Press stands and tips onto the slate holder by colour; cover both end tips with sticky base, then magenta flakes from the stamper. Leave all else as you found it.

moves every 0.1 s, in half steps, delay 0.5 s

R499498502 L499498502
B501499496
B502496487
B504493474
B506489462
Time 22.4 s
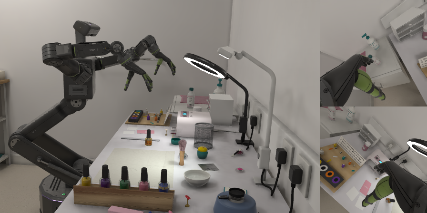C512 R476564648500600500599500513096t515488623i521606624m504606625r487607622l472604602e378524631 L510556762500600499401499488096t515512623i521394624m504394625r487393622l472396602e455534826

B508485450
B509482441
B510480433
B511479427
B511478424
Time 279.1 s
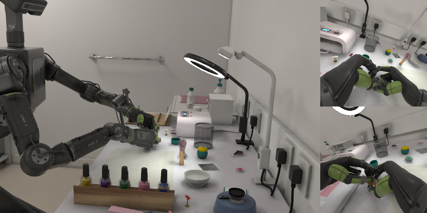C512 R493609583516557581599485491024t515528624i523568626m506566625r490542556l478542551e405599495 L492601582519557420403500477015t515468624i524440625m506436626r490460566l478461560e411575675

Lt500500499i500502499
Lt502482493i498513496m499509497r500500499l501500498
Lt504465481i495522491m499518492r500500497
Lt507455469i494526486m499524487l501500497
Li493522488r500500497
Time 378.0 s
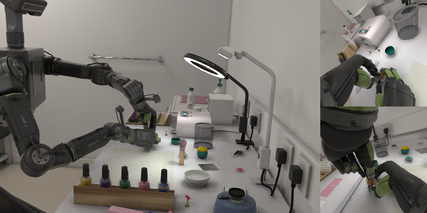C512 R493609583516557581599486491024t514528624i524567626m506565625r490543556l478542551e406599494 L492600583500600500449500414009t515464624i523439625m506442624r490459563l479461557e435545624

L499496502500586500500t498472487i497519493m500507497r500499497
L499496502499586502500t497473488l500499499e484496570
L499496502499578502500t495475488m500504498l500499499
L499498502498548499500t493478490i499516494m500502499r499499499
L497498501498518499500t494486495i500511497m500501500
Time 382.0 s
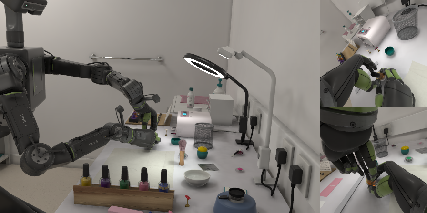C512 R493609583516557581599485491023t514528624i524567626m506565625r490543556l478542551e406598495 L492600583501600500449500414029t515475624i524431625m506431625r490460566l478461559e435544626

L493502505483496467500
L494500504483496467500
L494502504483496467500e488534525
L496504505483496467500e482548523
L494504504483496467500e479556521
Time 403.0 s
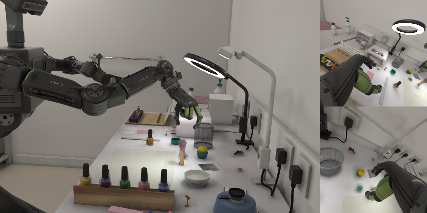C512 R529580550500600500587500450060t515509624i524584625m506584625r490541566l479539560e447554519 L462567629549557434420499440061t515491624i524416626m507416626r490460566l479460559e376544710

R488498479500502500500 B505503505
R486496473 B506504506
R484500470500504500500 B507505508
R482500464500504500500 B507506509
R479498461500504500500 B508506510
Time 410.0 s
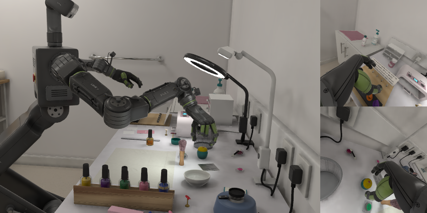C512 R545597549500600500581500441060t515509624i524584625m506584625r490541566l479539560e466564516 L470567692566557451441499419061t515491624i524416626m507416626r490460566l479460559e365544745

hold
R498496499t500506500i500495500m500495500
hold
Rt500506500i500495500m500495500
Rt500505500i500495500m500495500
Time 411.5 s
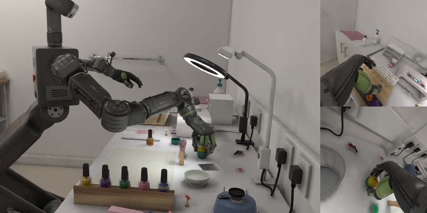C512 R545606549500600500581500441039t515519624i524572626m506573625r490541566l479539560e465566516 L470567692566557451441499419061t515491624i524416626m507416626r490460566l479460559e365544745

Rt502522495i498489497m500489497r500500497l501501497
hold
Rm500490497r500500497l500500498
R498494499r500500497l500500498 L500498500497500501500
R498474499 L504494495488504507500
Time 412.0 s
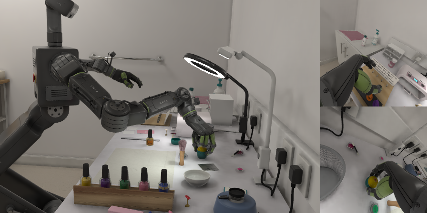C512 R545606549500600500581500441035t515521624i524570625m506571625r490541564l479539558e465566516 L470567692566557451441499419061t515491624i524416626m507416626r490460566l479460559e365544745

R496450503r500501497l500501498 L509490491476506513500
R487434509503498499500 L512486488471508515500
R473430518508492502500e500470482 L512486488471508515500
R451444532516484503500i499489498r499501499l500501499 L512486488471508515500
R433464545522476506500 L512486488470508516500
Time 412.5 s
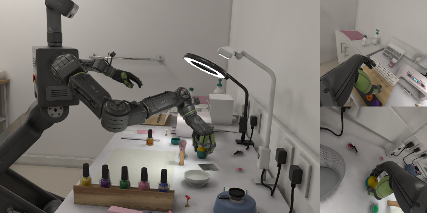C512 R545606549499600500581500441034t515521624i523569625m506570625r490540560l479540554e465566516 L470567692566557451441499419061t515491624i524416626m507416626r490460566l479460559e365544745

R428476556524474505500 L512488488470508516500
R434476561524474505500t501521495r500501499 L512488488470508516500
R447476568528476502500 L513490486470508516500
R458476573530478499500 L513490486471508515500
R466474579530478497500 L511488486471508515500
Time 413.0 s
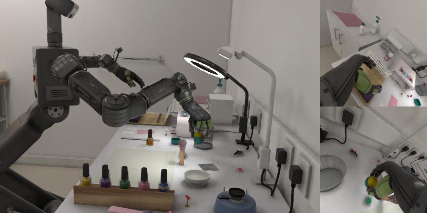C512 R540592553499600506584504446034t515521624i523569625m506570625r490541557l479541552e465561512 L473564689555551433438471427061t515491624i524416626m507416626r490460566l479460559e368542745

R471472582530478497500 L511488487470508516500
R473474583531478495500 L512490488470508516500
R476474582531480495500 L513490486470508516500
R476474582530480497500 L511490486471508515500
R476472582530478497500 L511490486471508515500
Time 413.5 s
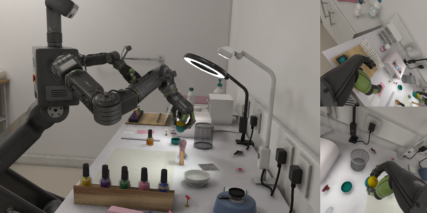C512 R524585571493596528594516469034t515521624i524569626m506570625r490543556l478541551e459558506 L477560684542537417439444444061t515491624i524416626m507416626r490460566l479460559e374542745

R475472583531478495500 L511490486470508516500e525510494
R473472583531480495500 L512488484470508516500e528508493
R472470580529480494500 L511488486471508515500
R469468578530482493500 L510490485471508515500
R464460578532486489500 L511490483470506516500
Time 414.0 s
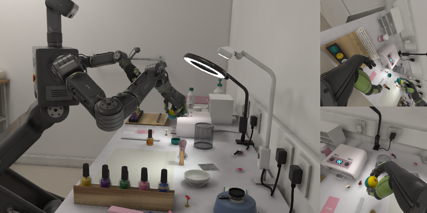C512 R517578594488585551598518493034t515521624i524569626m506570625r490543556l478541551e461565511 L480557680531518407446423467061t515491624i524416626m507416626r490460566l479460559e381544744

R460456578533490487500 L512490484470506516500
R459454576533492487500 L512490484471508515500
R459452576534492485500 L510490485473508514500
R456452576534492485500 L505494489482504509500
R454452576532492484500
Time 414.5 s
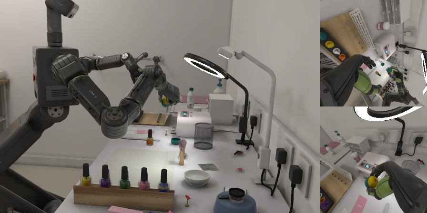C512 R510570616481569570598512516034t515521624i524569626m506570625r490543556l478541551e464574520 L483553676523495403457410494061t515491624i524416626m507416626r490460566l479460559e388548742

R455452574531492486500
R459454571531494486500
R467462558526494488500
R476472540520496492500
R488484521
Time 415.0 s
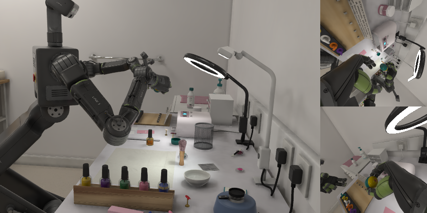C512 R500557638482547586597493525034t515521624i524569626m506570625r490543556l478541551e464585534 L486551673519475405470407519061t515491624i524416626m507416626r490460566l479460559e395553739

hold
hold
hold
hold
hold
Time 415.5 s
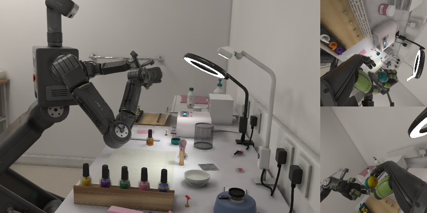C512 R491547654481529594594477526034t515521624i524569626m506570625r490543556l478541551e462594551 L486551673520474405470407519061t515491624i524416626m507416626r490460566l479460559e394553739

hold
hold
hold
R497498496
hold
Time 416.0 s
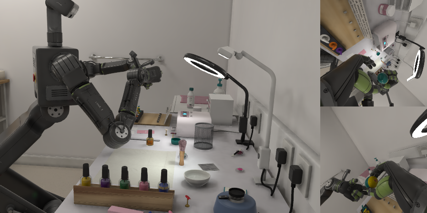C512 R490546656481526595593475526034t515521624i524569626m506570625r490543556l478541551e462595552 L486551673520474405470407519061t515491624i524416626m507416626r490460566l479460559e394553739

R499498497
hold
hold
L503492481
L504488464
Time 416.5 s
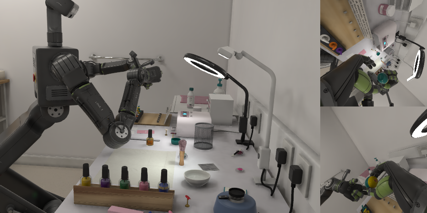C512 R490546656481526595593475526034t515521624i524569626m506570625r490543556l478541551e462595552 L486551673520474405470407519061t515491624i524416626m507416626r490460566l479460559e394553739

L507486454
L508486453
L509486455
L507486463
L502490477
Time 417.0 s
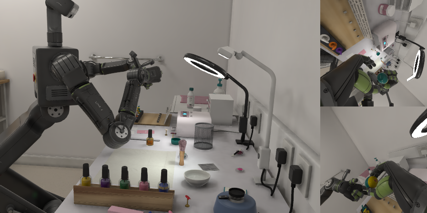C512 R490546656481526595593475526034t515521624i524569626m506570625r490543556l478541551e462595552 L487550672520474405470407519061t515491624i524416626m507416626r490460566l479460559e395553739

hold
hold
Lt500494500i500504500m500505500
hold
Lt500494500m500505500
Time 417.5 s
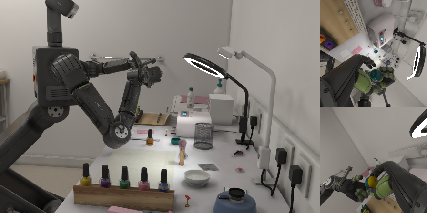C512 R490546656481526595593475526034t515521624i524569626m506570625r490543556l478541551e462595552 L489547661519474405470407519061t515491624i524416626m507416626r490460566l479460559e401552737

Lt500496500i500505500m500506500
Lt500496500i500505500m500506500
Lt500496500i500506500m500506500
Lt500496500i500506500m500506500
Lt500496500i500506499m500506499
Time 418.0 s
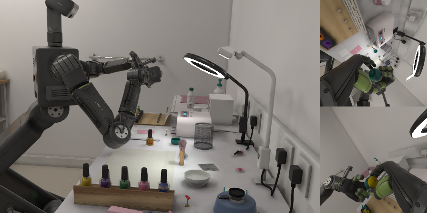C512 R490546656481526595593475526034t515521624i524569626m506570625r490543556l478541551e462595552 L489547659520474405470407519054t515487624i524418626m507419626r490460566l479460559e401552737

Lt500496500i500507499m500500499
Lt500499500i500502499
Lt501490498i499506499m499507498r500500499l500500499
Lt502478495i498511498m499513497r500500497l500500497
Li498512498
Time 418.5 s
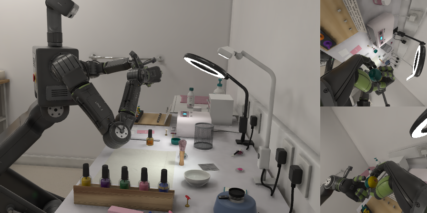C512 R490546656481526595593475526034t515521624i524569626m506570625r490543556l478541551e462595552 L489547659520474405470407519042t515482624i524425626m507426626r490460566l479460559e401552737

Lt502478494i498513497m500512496r500500497
Rt500522495i499489497m500491498 Lm500512496r500500497l501499498
Lt502477494i499513497l501499498
Li499514497m500513496r500500497l501499498
Rt500516496i499492498m500493498 Lt502476494r500500497l500500498
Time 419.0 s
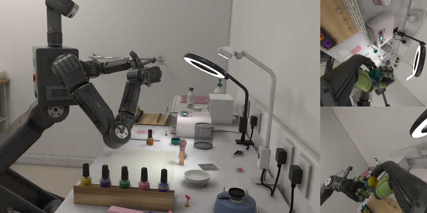C512 R490546656481526595593475526034t515521624i524569626m506570625r490543556l478541551e462595552 L489547659520474405470407519035t515479624i524428625m506429625r490460565l479460558e401552737

Rt500506499i499497499m500498499 Lt502475493l500500498
Rt500499500i500501500m500501500 Li498514496m499514495r500499497l500500498
Rt500497500i500503500m500503500 Lt502474492l500499498
Rt500495500i500505500m500505500 Li497515496
Rt500489500i500514500m500512500r500500503l500499502 Lt503473492m500514495r499499499l500499499
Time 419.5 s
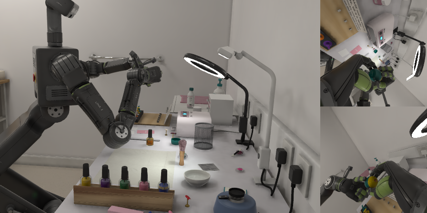C512 R490546656481526595593475526034t515521624i524569625m506570626r490543556l478541551e462595552 L489547659520474405470407519034t515478624i524429625m506429625r490460561l479459555e401552737

Rt500492500i500511500m500510500r500499504l500498505 Lt503472492i498515496m500515495
Rt500496500i500507500m500506500r500498507l500499504 Lt503471491r499499499
Rr500499504 Lr500498499
Rr500501503l501500502 Lt503470491i498516496
R498498495i500499500r500500502 Lt503470490m500515494
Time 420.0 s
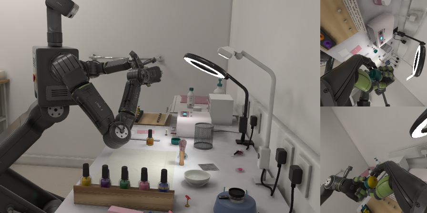C512 R490546656481526595593475526039t515518624i524572626m506572626r490543556l478541551e462595552 L489547659520474405470407519034t515478624i524429625m506429625r490459557l479459552e401552737

R502494483r500500502l500500502
R504490469l500500502
R509486455r500500502
R509484449r500499501
R507484454r500499501
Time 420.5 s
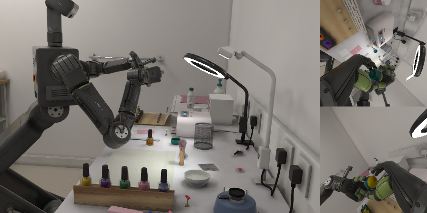C512 R490546656481526595593475526057t515511624i524583626m506583626r490541563l478540556e462595552 L489547659520474405470407519034t515478624i524430625m506430625r490457556l478458551e401552737

R506488465l501499501
R503494481
hold
hold
hold
